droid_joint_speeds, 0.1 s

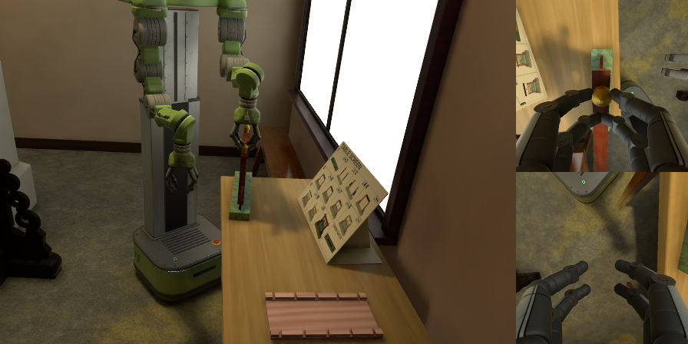R joints 12 -15 50 67 134 129 75, 462 -277 100, 0 0 -100, 68 73 0, 35, tips 18 -25 146, 18 25 147, -18 25 146, -18 -25 146. L joints -30 32 53 20 131 132 -150, 573 -82 270, 0 0 -100, -66 -75 0, 19, tips 19 17 146, 18 -18 145, -18 -5 145, -18 4 145. Torso joints 764. Base. Camera 1656 -987 842, -67 61 -43, 64 76 8

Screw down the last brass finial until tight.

[0.00, 0.00, 0.00, 0.00, 0.00, 0.00, 0.00, 0.73, 0.000, 0.000, 0.000, 0.000, 0.000, 0.000, 0.000, 0.000, 0.000, 0.000, 0.000, 0.000, 0.01, -0.05, 0.06, 0.01, -0.02, 0.02, -0.02, 0.97, 0.000, 0.000, 0.000, 0.000, 0.000, 0.000, 0.000, 0.000, 0.000, 0.000, 0.000, 0.000, 0.000, 0.000, 0.000, 0.00]
